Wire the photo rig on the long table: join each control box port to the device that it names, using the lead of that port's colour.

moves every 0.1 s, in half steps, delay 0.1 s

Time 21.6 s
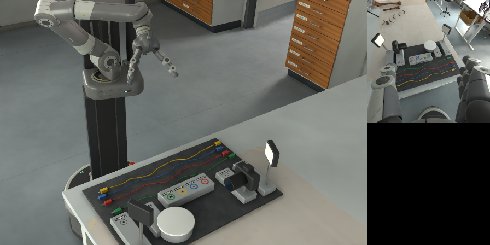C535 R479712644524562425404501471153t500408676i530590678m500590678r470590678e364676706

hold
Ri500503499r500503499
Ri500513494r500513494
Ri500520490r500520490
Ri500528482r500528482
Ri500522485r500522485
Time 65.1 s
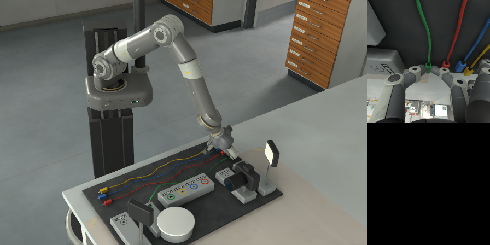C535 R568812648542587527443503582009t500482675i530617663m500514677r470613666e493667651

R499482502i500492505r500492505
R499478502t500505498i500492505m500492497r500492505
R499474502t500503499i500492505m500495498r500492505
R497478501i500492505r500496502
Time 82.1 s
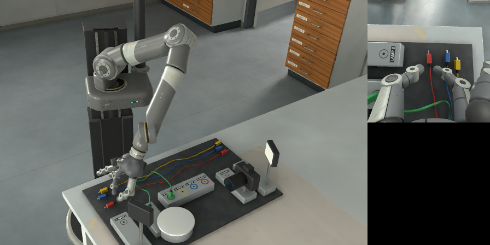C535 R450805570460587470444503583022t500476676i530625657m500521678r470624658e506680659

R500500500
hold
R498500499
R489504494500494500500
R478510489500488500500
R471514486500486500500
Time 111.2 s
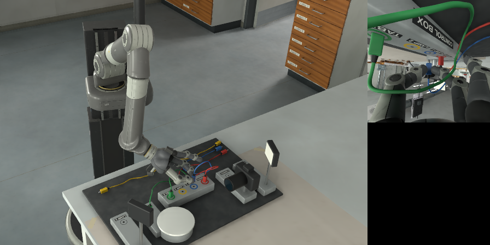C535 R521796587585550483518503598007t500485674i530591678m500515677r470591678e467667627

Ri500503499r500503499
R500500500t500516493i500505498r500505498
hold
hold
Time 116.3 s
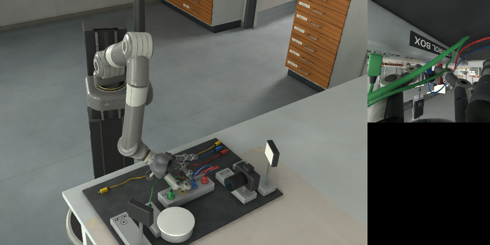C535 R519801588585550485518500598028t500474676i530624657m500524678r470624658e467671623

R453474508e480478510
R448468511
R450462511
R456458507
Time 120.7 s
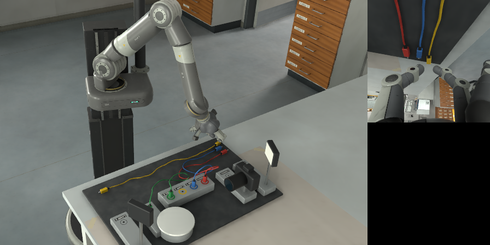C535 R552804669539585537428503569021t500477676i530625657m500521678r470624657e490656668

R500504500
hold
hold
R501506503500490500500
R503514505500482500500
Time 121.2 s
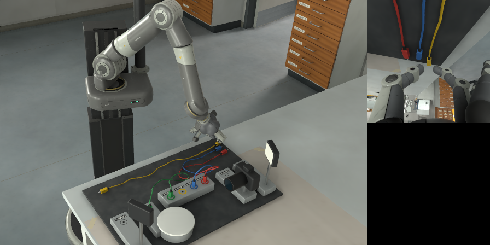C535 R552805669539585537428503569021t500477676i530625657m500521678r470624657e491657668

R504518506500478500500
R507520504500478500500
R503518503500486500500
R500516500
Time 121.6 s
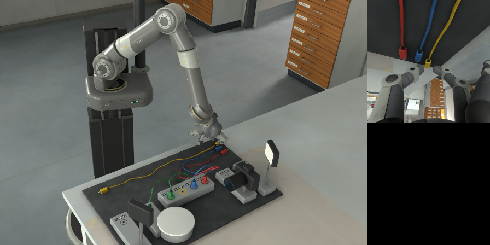C535 R553809670532585542418503557021t500477676i530625657m500521678r470624657e496662666

R500512500
R500510500
R498508499
R499506497499500502500
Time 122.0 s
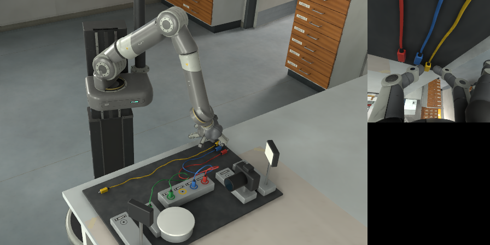C535 R553812670532585543417503555021t500477676i530625657m500521678r470624657e497664666

hold
Rt500504500m500496500
R497504497
Rm500495500
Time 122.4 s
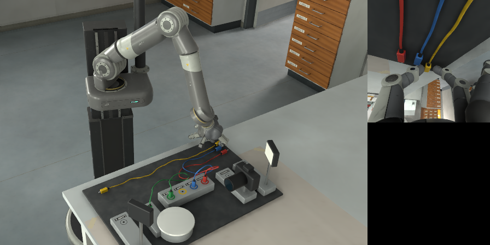C535 R553812670531585543416503555020t500477675i530625657m500520678r470624657e498664666

R496504499t500504500m500495500
Rt500504500m500495500
Rt500502500m500495500
Rt500503499i500498501m500496498r500499500
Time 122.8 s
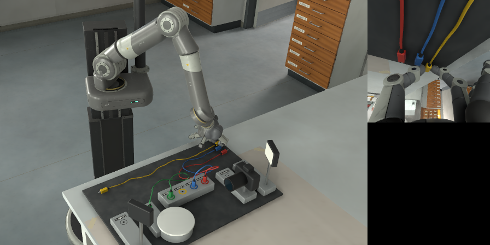C535 R553812670531585543416503555012t500480676i530625657m500515678r470624657e498664666

Rt500506497i500494505m500491495r500496503
Rt500510496i500493506m500486494r500492506
Ri500492506m500487495r500492506
R496500499i500492506r500495504
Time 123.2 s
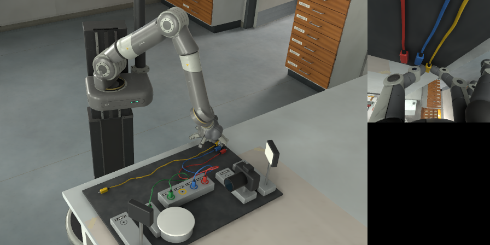C535 R553812670531585543416503555010t500481675i530620660m500513677r470616664e498664666

R496496499i500492506r500498502
R497490501t500508497i500492505m500491496r500499500
R497484501t500505498i500492505m500495498r500499501
R497478501t500504499i500492505m500496499
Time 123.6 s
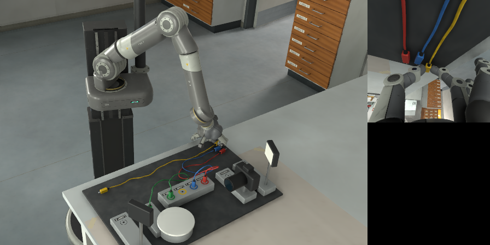C535 R553811670531585543417503555009t500481675i530611667m500513677r470609670e497663666

R497476501i500493504r500498501
R497478501r500501499
R499480502
R500486500i500500501m500494498r500499500
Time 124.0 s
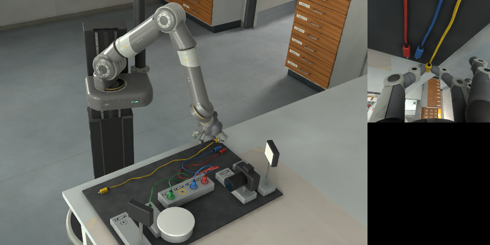C535 R552806670531585543417503555011t500481676i530602672m500514678r470607671e494660668

hold
hold
Ri500501499r500496502
Ri500502498
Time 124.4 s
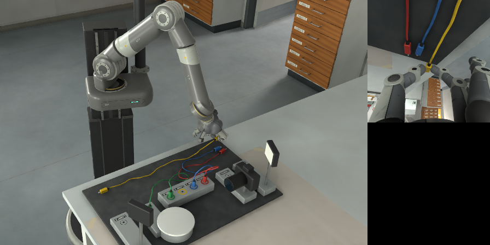C535 R552805670531585543417503555010t500481676i530603673m500514678r470606671e493659668

R499490497t500509497i500503498m500488496r500499500
R496474492497500503500t500515494i500501499m500479491r500499500
R494452486494500506500t500518492i500496502m500474487r500497502
R492432480491500510500t500520491i500495503m500472486r500495503
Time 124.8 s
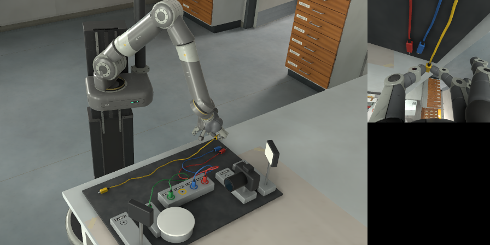C535 R552801669529586542417502555008t500481676i530604672m500513677r470603672e492657669

R488418473487500513500i500493503r500494503
R486410466484498516500t500523489m500467482r500495503
R483412455481498519500t500527486i500496502m500462477r500496502
R479424443477500524500t500530484i500498501m500458473
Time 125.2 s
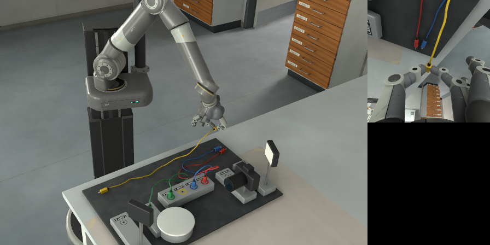C535 R549782662521592532416500554007t500482675i530597675m500512677r470597675e482647679

R475444433475500526500t500533481m500454468
R473466428472500527500t500536479m500450463r500499500
R471482428472500527500
R471492428472498527500
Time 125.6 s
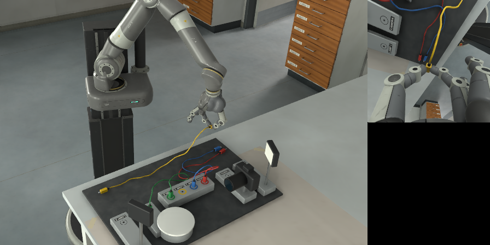C535 R542772647503599514417495555006t500483675i530595676m500512677r470595676e478643685

R471498428472498529500i500499500e540524526
R471500426472500529500e550532535
R473500428472500527500e557540544
R471500428471498526500e561550551
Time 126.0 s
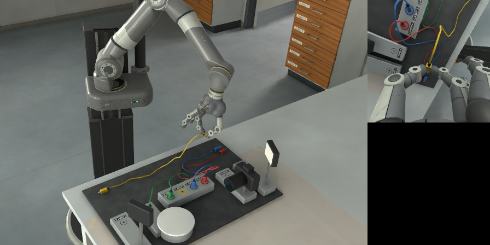C535 R536771630483598494418489556006t500483675i530594676m500512677r470595676e486648690

R469500427471498526500e564560554
R471500428471500526500e567570553
R471500428471500526500e569580552
R471502428471498526500e568590549
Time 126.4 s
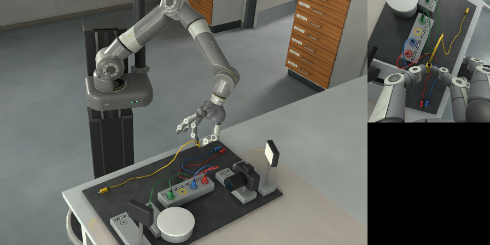C535 R529770614464590474420486559006t500483675i530594676m500512677r470595676e499660701

R471502428471498526500e564600544
R469504427471498526500e562612537
R469510427471498524500e555616526
R471522428471498524500e545608510
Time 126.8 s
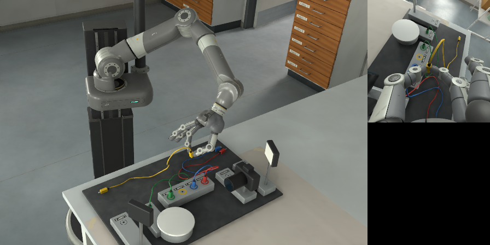C535 R522770597449574456423483561006t500483675i530594676m500512677r470595676e513681709

R472538436474498523500e539612502
R478554451477498518500e534622507
R487566468484498512500e523604499
R491568482491498508500e513578498
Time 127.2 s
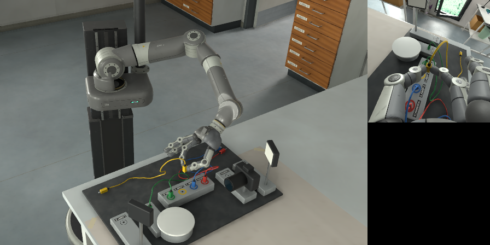C535 R517779584440557444425483564006t500483675i530594676m500512677r470595676e522706710

R493564489494498504500t500534480i500500501m500452466r500499501e508556494
R496556494t500529484i500496502m500458473r500495502e505544497
R499544497497500501500t500524488i500492503m500465480r500491503e503534499
R501530498t500519491i500494502m500472485r500493502
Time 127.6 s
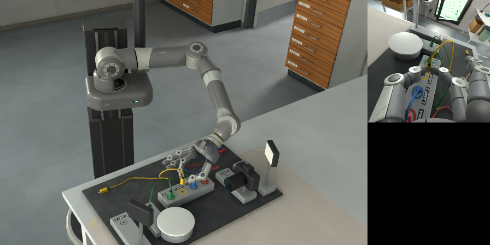C535 R516792582438552441425483564007t500483675i530593677m500512677r470592677e524720709

R498522499t500516493i500499501m500476488r500499501
R498514499i500503499m500474487r500504499
R498508499i500504498r500505498
hold
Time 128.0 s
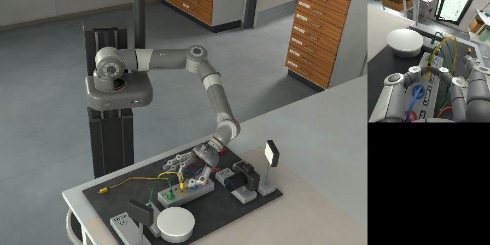C535 R516796582438552441425483564007t500482675i530590678m500513677r470590678e525724708

hold
Ri500502499r500502499
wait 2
R500506500496500499500
R501512498493500496500
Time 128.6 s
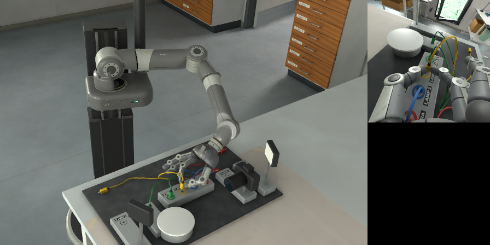C535 R516797582438552441425483564007t500482675i530593676m500513677r470593676e525724708

R499510497495498496500t500519492i500501500m500471485r500501500
R498506499t500523489m500466481
R497506501t500526487m500461477
R500508500t500522490i500498501m500468482r500498501
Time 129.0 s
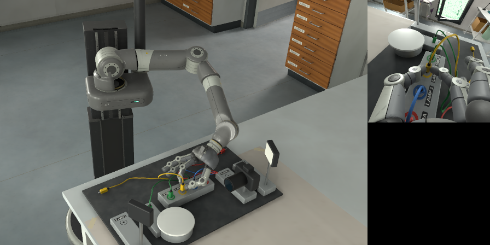C535 R516799582440552439424487564007t500482675i530594676m500512677r470594676e524726709

R500508500t500521490m500469483
R498508499t500525488i500499500m500464479r500499500
R498508499t500528485i500501500m500459474
R498510499t500532483m500455470r500501499
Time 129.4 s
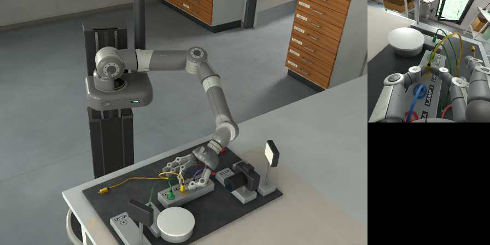C535 R516799582440552439424487564007t500482675i530593677m500512677r470593677e524727709

Rt500535480m500451465
R496508499t500536479m500449463
Rr500501500
hold
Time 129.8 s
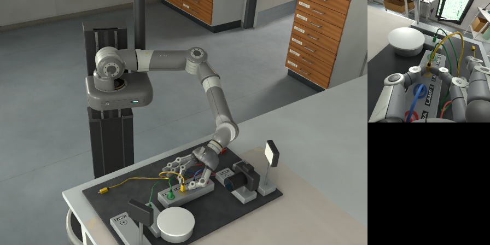C535 R516800582440551439424487564006t500483675i530594677m500512677r470594676e524727709

hold
R496510499
R495514496
R495516496
R495516496
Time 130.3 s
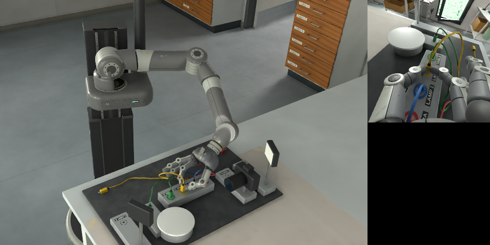C535 R516800582440551439424487564006t500483675i530594677m500512677r470595676e524727709

R493518496
R493520496
R493524496
R493524496
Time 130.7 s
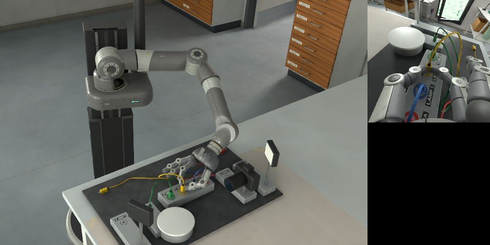C535 R516801582440551439424488564006t500483675i530594677m500512677r470595676e524728709

R494518494
R493520496
hold
hold
R495512496
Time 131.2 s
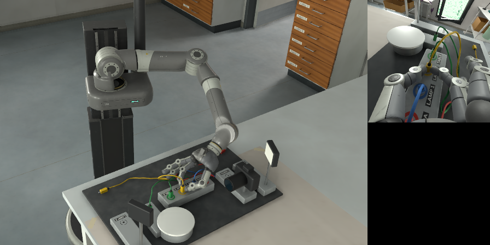C535 R516802582440551439424488564006t500483674i530594677m500512677r470595676e525728708

R496506499
R496504499
R496504499
hold
R496504499
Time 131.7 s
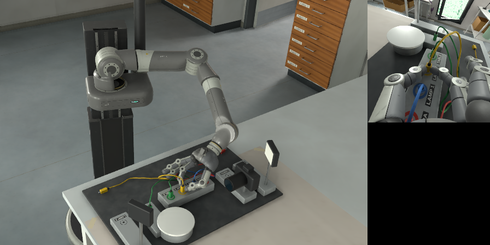C535 R516801582440552439424487564006t500483674i530594677m500512677r470595676e524728709

hold
hold
Rt500531482i500503498m500454467r500503499
Rt500512494i500515492m500478486r500514493
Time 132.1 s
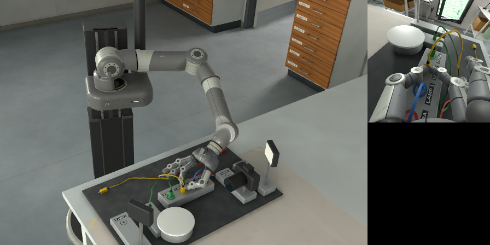C535 R516802582440552439424488564000t500488672i530594677m500508676r470595676e524728709

Rt500493502i500521488m500505500r500521488
R496502494500500500500t500486504i500521487m500516503r500516490
Rt500484504i500516489m500518503r500516489
R495502496t500484504i500511491m500516503r500512490
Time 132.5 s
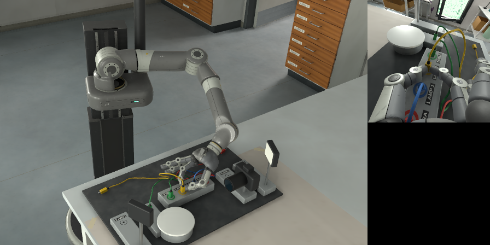C535 R516802582440552439424488564010t500482674i530616664m500516677r470614666e524728709

Rm500505501
Rt500498500
R500498500t500502500i500504496m500498500r500503497
R500492500t500503499r500503497
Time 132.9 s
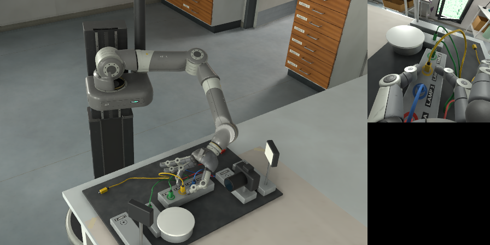C535 R516802582440552439425488564030t500471676i530622660m500525678r470619662e524728709

R501484503r500503497
R504474506i500504496r500503497
R506464506r500503497
R508456509i500503497r500503497
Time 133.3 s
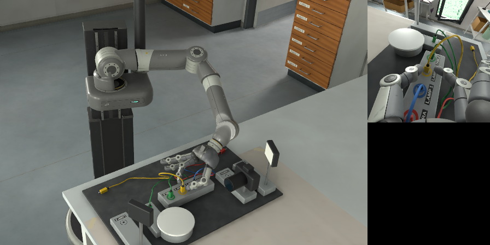C535 R517797582440552439424488564027t500474676i530622660m500524678r470617663e524726710

R513446513
R516434516r500505496
R516434516r500506495
R514442515
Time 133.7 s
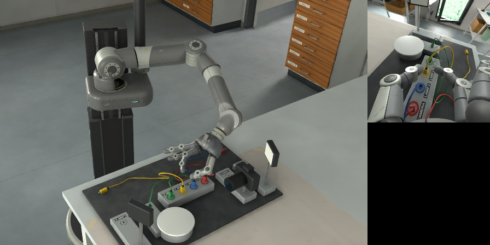C535 R520784585440552439424488564027t500474676i530621660m500524678r470617664e523719713

R511460512i500503497r500505496
R506474506r500505496
R504486501r500505496
R502494501i500503497r500503497
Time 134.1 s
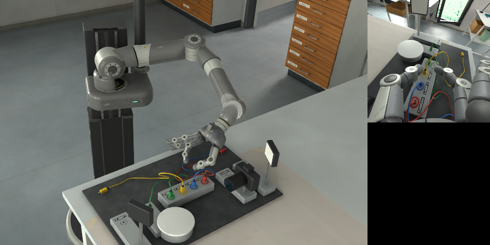C535 R522776588440552439424488564027t500474676i530620661m500524678r470622660e522713716

R500498500
hold
Ri500503497
hold
Ri500503497
R497506497t500502500i500506494m500497499
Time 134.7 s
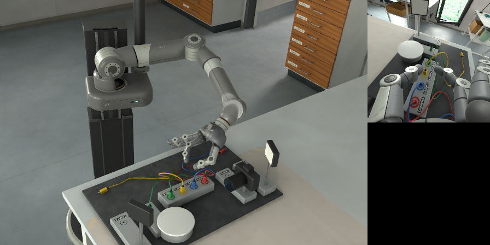C535 R522776588440552439424488564027t500474676i530618663m500524678r470624657e522713716

R492520493t500506498i500505496m500489496r500496503
R485538487t500502500i500507494m500496499r500500501e504512487
R481552481t500507498i500503497m500490497r500496504e506522481
R480560479t500499501i500504496m500505502r500503498
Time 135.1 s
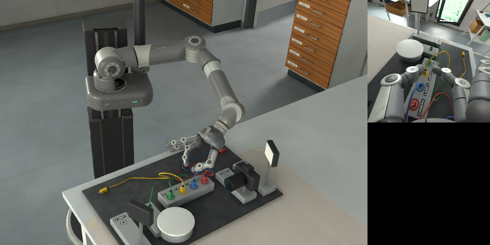C535 R520780586440552439424487564017t500477675i530620661m500517676r470622659e523715714

R480562479500500500500t500498501i500504496
R485554482i500503497
R489546488i500503497
R492534493i500503497
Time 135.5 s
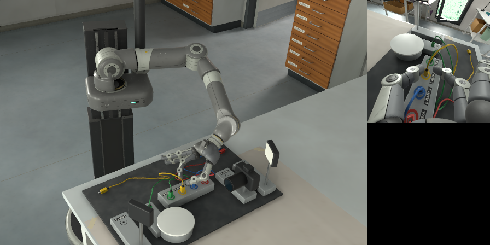C535 R516793582439551439425487565021t500477676i530620661m500521678r470624657e524723710

R495526496i500506494
R497520497
R497514497
R497508497
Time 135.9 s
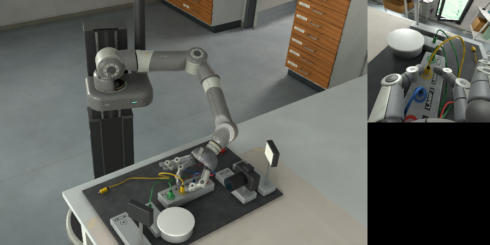C535 R515800580440552439425487564022t500476676i530619662m500522678r470624657e525727708

hold
R498502499t500499500i500506495
Rt500504500m500497500
Rt500505500m500496500
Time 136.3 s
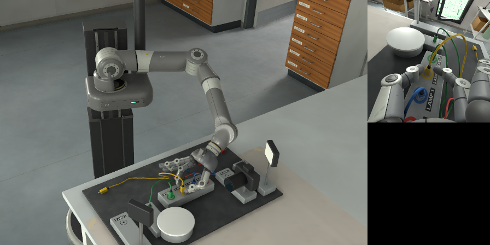C535 R515801580440552440425487564022t500476676i530620661m500522678r470624657e525727707

Rm500496500
Rt500505500m500496500
Rt500499500m500496500
Rt500501500m500499500
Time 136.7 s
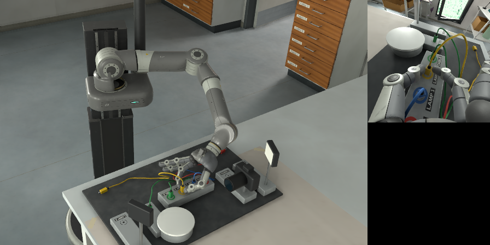C535 R515801580440552440425488564015t500480676i530625657m500518678r470624657e525727707

Rt500516494i500498502m500478490r500498502
Rt500530485i500495505m500458475r500495504
Rt500539477i500491508m500447462r500491507
Ri500491507r500492507
